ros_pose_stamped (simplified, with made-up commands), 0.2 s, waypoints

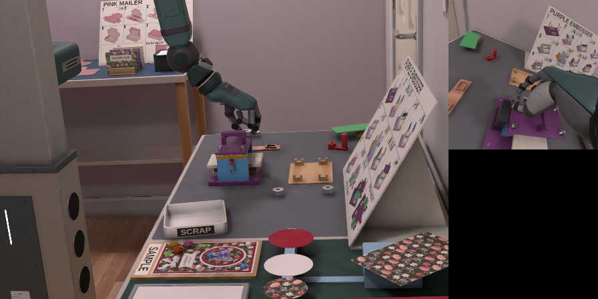R 138 -491 95, 27 -6 -96, -25 -97 -1, 8, tips 18 30 124, 25 61 125, 6 45 63. Base. Camera -1552 -801 591, 93 20 -30, 19 -98 -8
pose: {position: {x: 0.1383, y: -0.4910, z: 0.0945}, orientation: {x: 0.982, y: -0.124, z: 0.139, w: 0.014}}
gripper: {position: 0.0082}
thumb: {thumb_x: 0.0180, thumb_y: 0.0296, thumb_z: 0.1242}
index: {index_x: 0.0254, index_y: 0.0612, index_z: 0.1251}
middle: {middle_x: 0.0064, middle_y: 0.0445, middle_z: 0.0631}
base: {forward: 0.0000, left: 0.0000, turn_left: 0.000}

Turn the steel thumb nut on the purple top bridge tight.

pose: {position: {x: 0.1404, y: -0.4924, z: 0.0947}, orientation: {x: 0.983, y: -0.122, z: 0.138, w: 0.015}}
gripper: {position: 0.0000}
thumb: {thumb_x: 0.0225, thumb_y: 0.0575, thumb_z: 0.1132}
index: {index_x: 0.0205, index_y: 0.0356, index_z: 0.1126}
middle: {middle_x: 0.0064, middle_y: 0.0446, middle_z: 0.0631}
base: {forward: 0.0001, left: 0.0000, turn_left: 0.001}
